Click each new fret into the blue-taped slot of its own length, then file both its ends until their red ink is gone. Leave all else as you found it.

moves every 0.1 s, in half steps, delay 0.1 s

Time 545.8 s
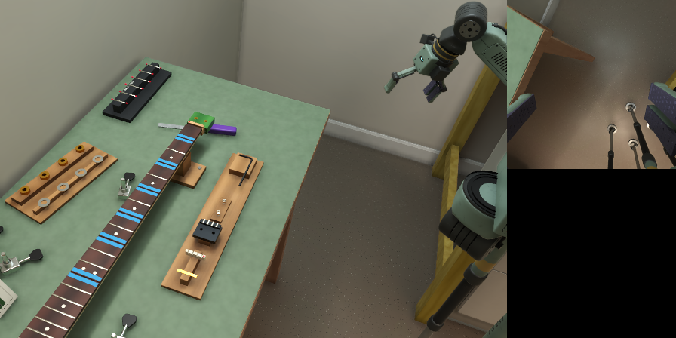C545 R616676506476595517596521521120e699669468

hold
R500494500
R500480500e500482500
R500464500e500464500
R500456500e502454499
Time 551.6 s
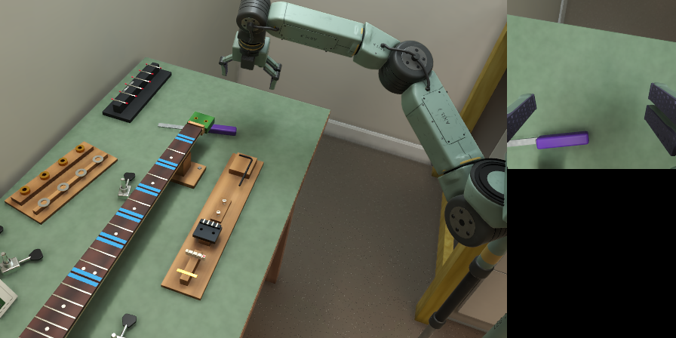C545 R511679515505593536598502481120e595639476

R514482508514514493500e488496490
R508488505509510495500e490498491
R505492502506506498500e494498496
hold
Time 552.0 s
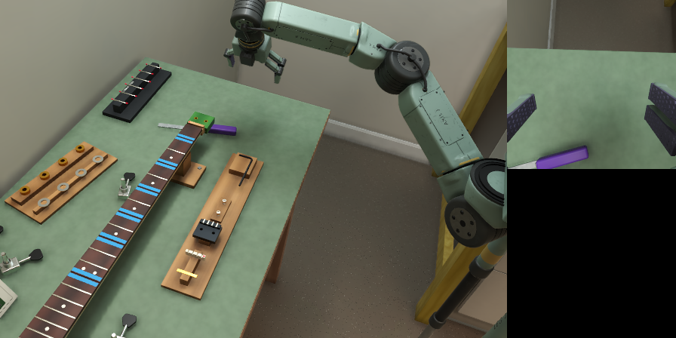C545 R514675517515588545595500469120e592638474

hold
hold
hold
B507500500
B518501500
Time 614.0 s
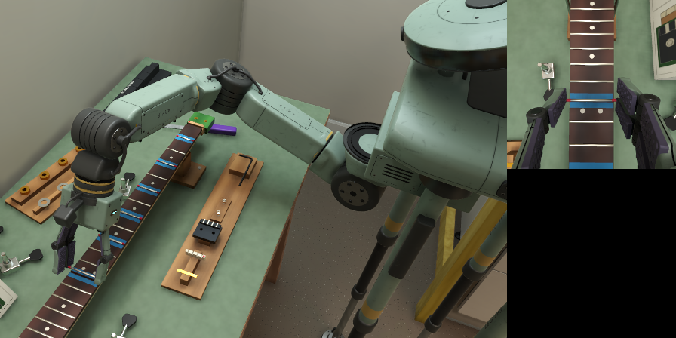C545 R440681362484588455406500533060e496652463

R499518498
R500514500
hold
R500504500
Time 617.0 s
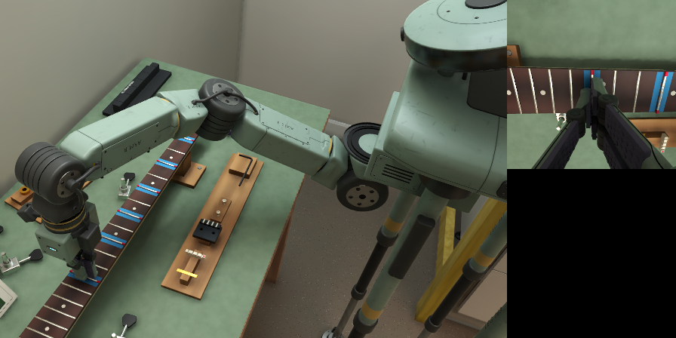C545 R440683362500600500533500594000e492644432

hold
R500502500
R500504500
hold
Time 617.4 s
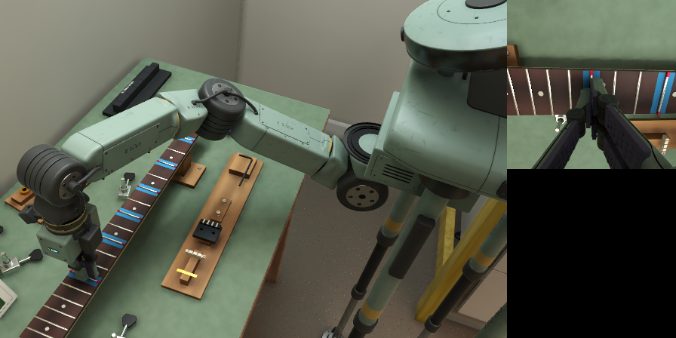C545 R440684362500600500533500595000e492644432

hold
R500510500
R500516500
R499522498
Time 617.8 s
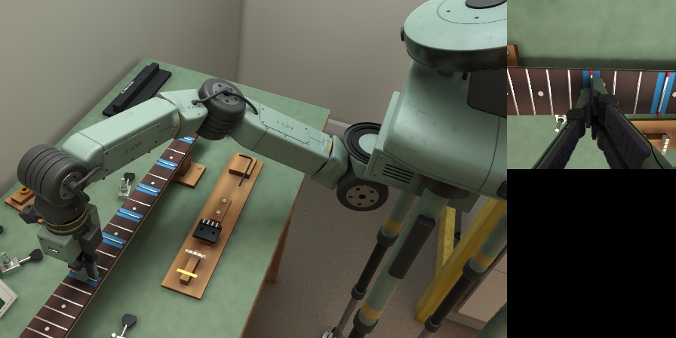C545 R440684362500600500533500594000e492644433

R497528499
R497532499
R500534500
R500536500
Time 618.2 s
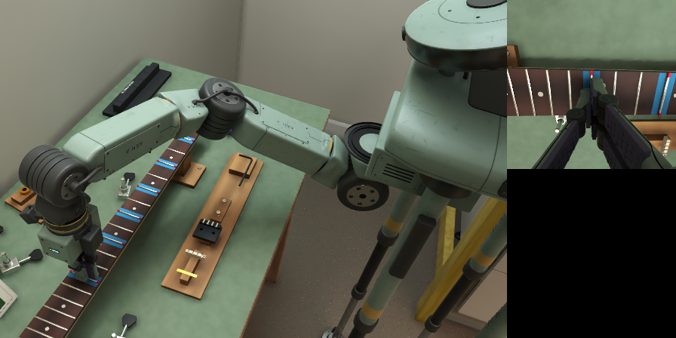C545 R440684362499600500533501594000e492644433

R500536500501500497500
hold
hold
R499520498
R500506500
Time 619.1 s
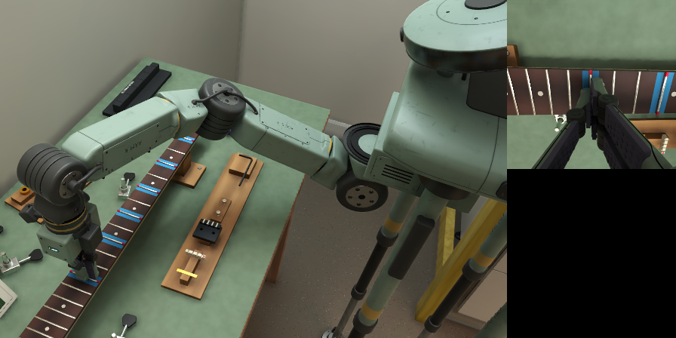C545 R440683363500600500533500594000e493644433

R532498593
R530504587
R519510559
R510514528
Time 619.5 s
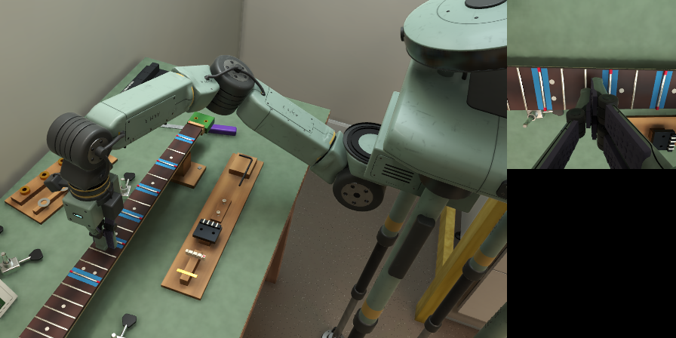C545 R446681379499600500533500594000e497641451

R503520508
R500524500
R500524500
R500528500
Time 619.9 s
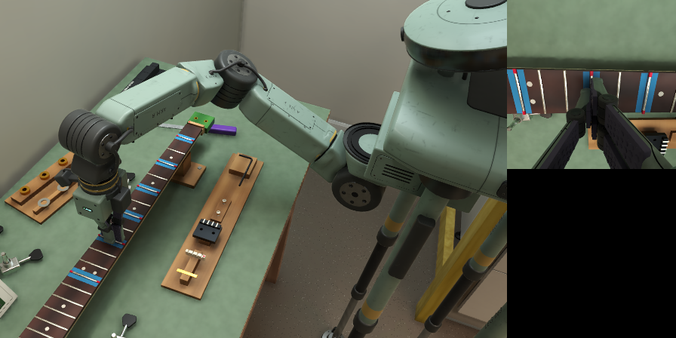C545 R448684383499600500533501594000e498642456

R498532501
R498536501
hold
hold
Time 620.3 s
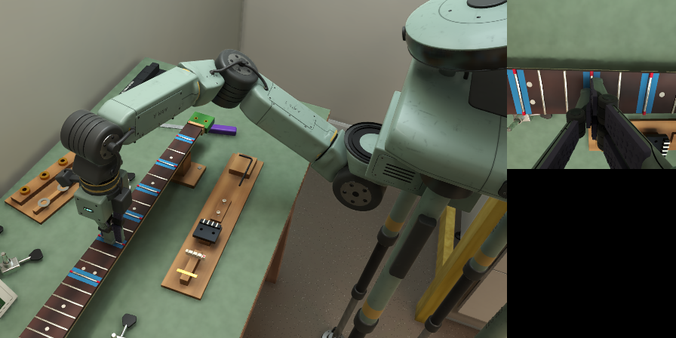C545 R448684383498600499533501594000e498642456

R498522501
R498506501
R501494504
R503482509
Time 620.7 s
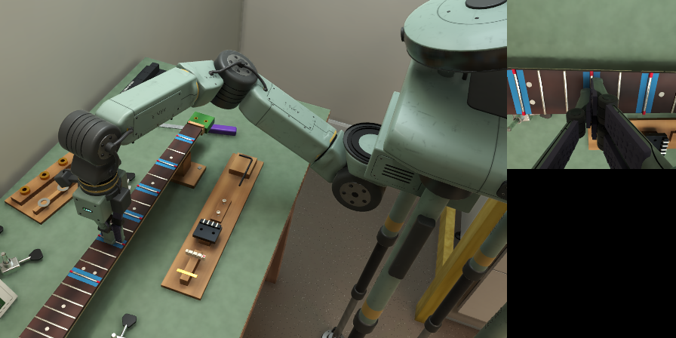C545 R447684383500600500533500594000e498642455

R512480532
R518486555e520498550
R523498568
R523504568
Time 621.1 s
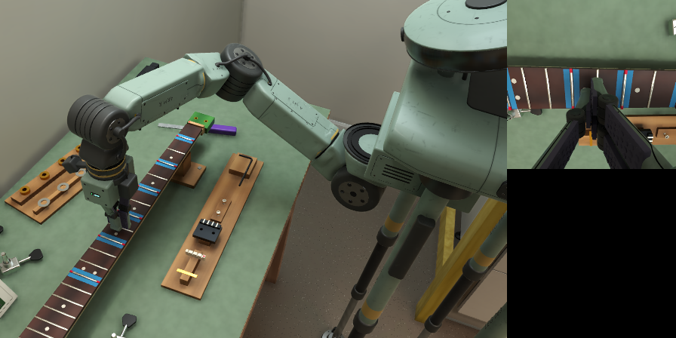C545 R450681391499600500533500594000e500641460

R517510545
R508514521
R501520504
R500524500
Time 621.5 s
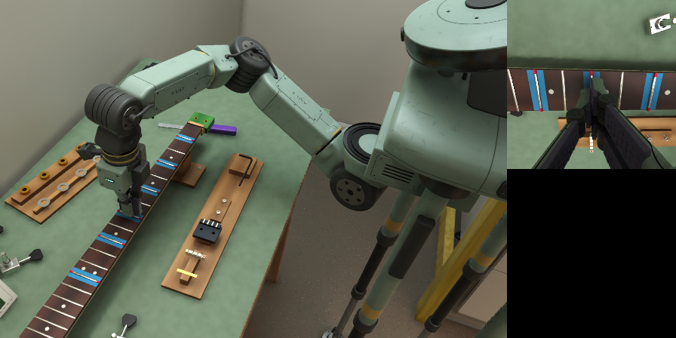C545 R453683398499600500533500595000e505642470

R500522500
R498526501
R498532501
R498536501
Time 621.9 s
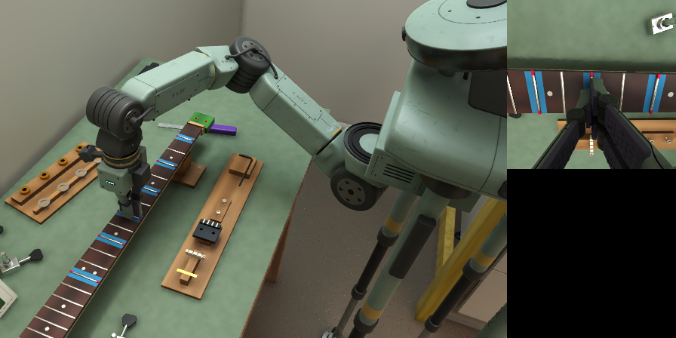C545 R453684398499600500533501594000e504642470

hold
hold
R498522501
R498508501
R499494504
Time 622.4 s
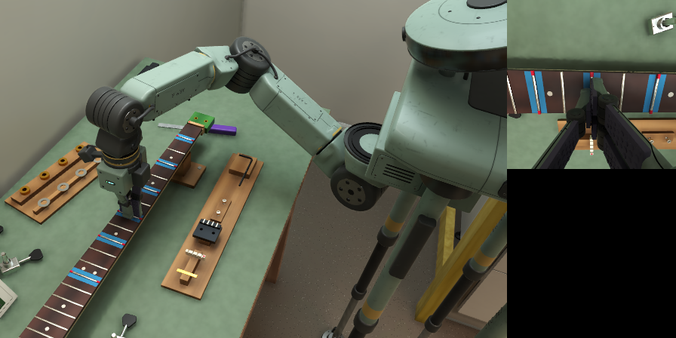C545 R453684398500600500533500594000e505642470

R504482511
R513480536
R521486563
R524498578
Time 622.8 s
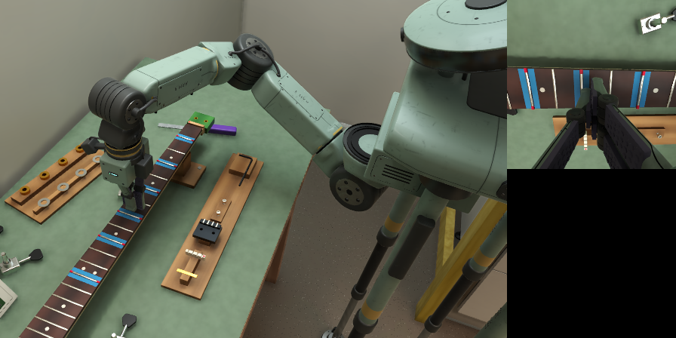C545 R455681403500600500533500594000e506641472

R525504574
R519510551
R508514523
R501520504
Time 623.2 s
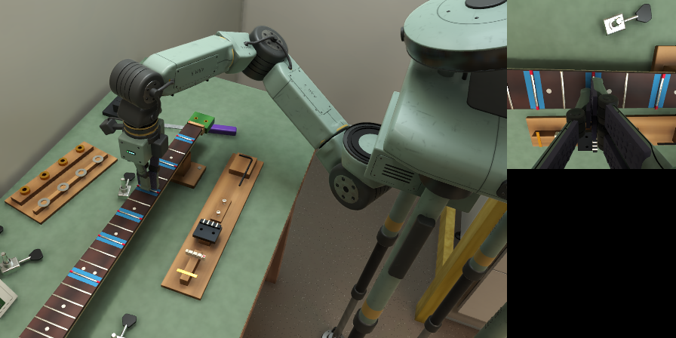C545 R459682416499600500533501594000e515642484

R498524501
R500522500
R500528500e494518507
R498534501
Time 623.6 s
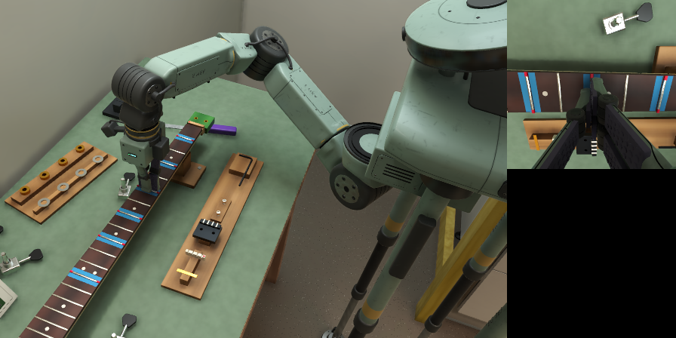C545 R459684416499600500533501594000e515643485

R498536501
R498536501
hold
hold
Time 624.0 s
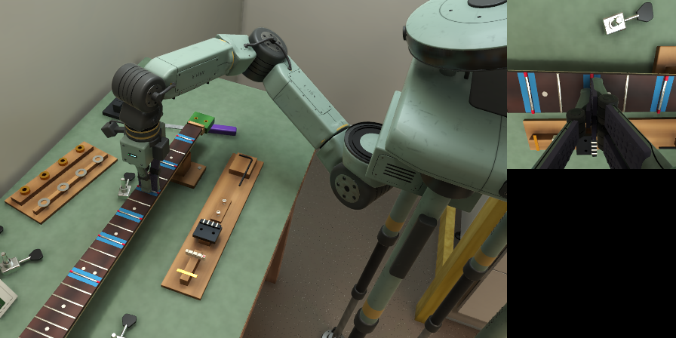C545 R459684416499600500533501594000e514644485

R498522501
R499508503
R499494504
R502482512
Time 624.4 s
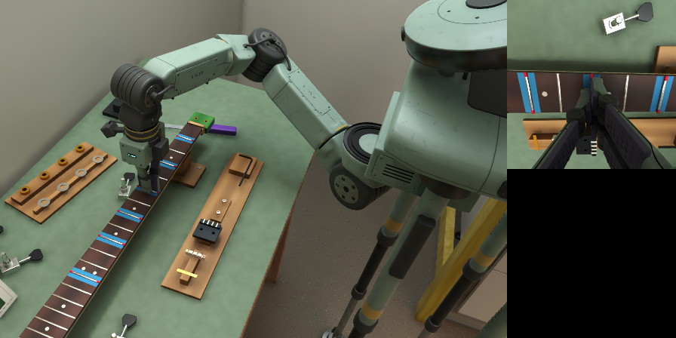C545 R459684416500600500533500595000e514644485

R514480539
R525486569
R530498589
R529506585
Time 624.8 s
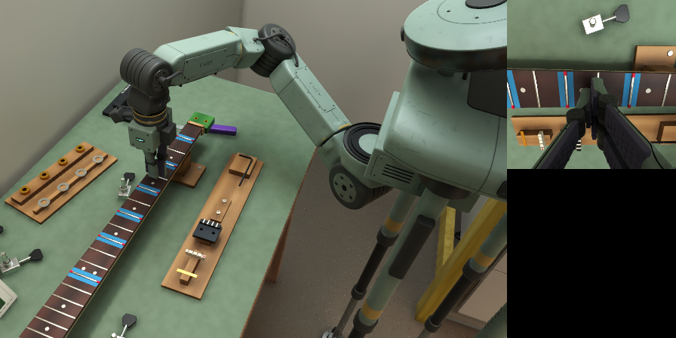C545 R463681429499600500533500594000e523644493

R519512557
R510514526
R502518506
R500524500
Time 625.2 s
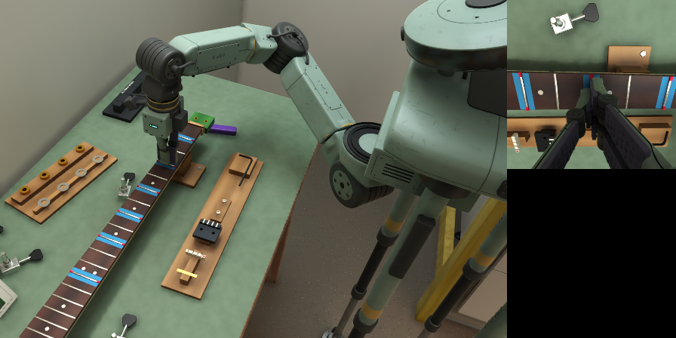C545 R466683436500600500533500594000e528646498

R499522498
R499528498
R500532500
R500536500
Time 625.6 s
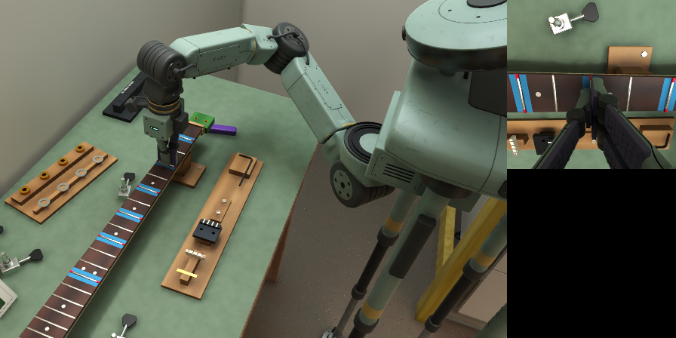C545 R466684436499600500533500594000e528646498

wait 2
R500522500
R500506500
R501494502
R504482511e503500503
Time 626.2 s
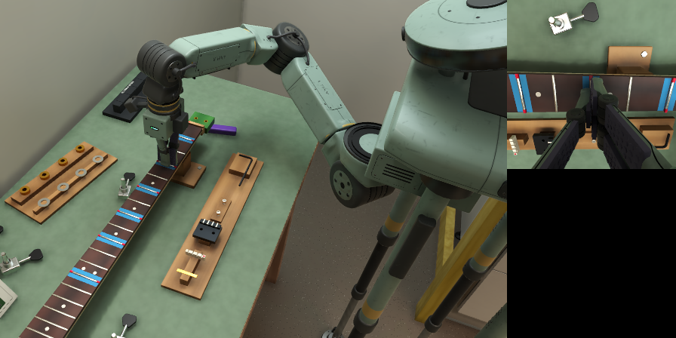C545 R466684436499600500533500594000e528646498

R516480545
R527488580
R533498596
R533504595
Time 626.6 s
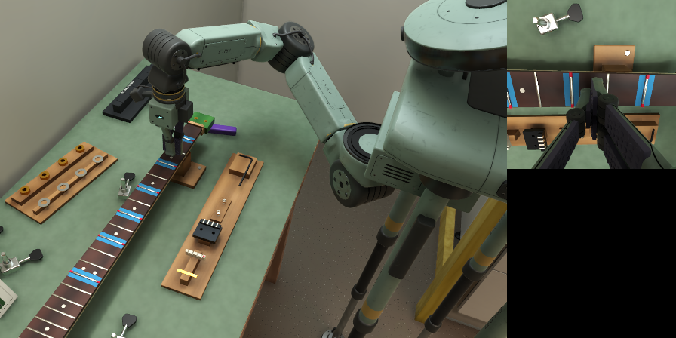C545 R470681448499600500533500594000e538648504

R521510563
R510514528e527498509
R502520506e515486499
R500522500e513486500
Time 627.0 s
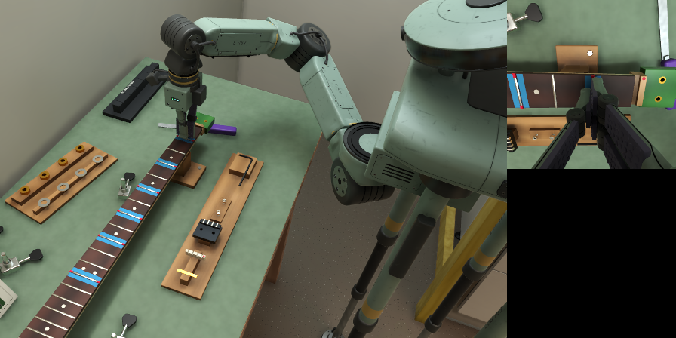C545 R474683459499600500533500594000e544650508

R500522500e506494500
R500526500e503506503
R500532500
R500536500
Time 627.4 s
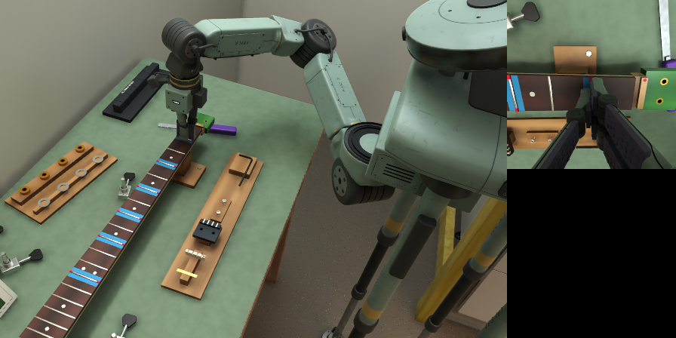C545 R474684459499600500533500594000e546647508

hold
hold
R500522500
R500508500499500498526
R501490502
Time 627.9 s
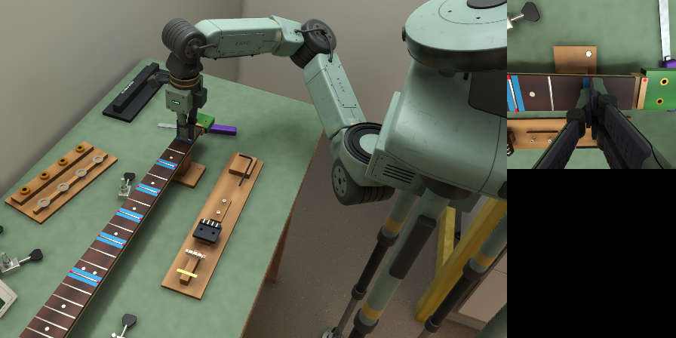C545 R474684459499600500533500594000e546647508

R501468502
R501434502497496503500
R504414511496492508500
R516426550495490510500
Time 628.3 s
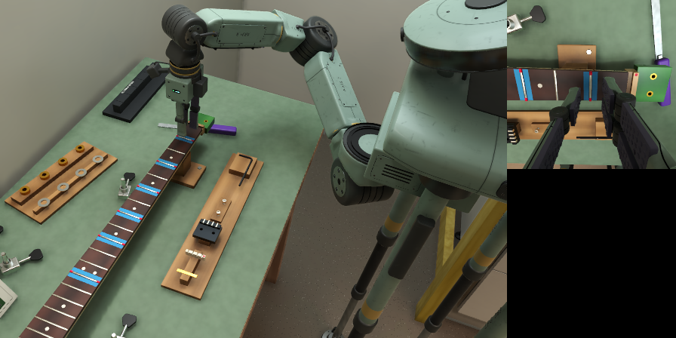C545 R474675459498600499531502595030e546645507

R529452590495490510500
R537478614493488511500e586518530
R540490622493488511500e593520528
R541508617495488510500e597518520
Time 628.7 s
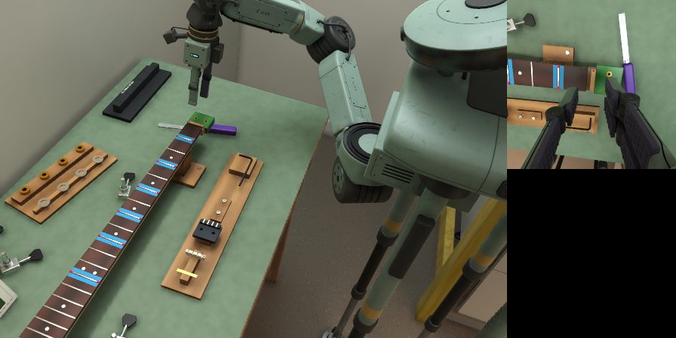C545 R480666478490599494523508597032e558645510

R538530610495488510500e589526516
R529568579495488510500e581542517
R517600541495490510500e569550515
R507612506495490510500e554556514
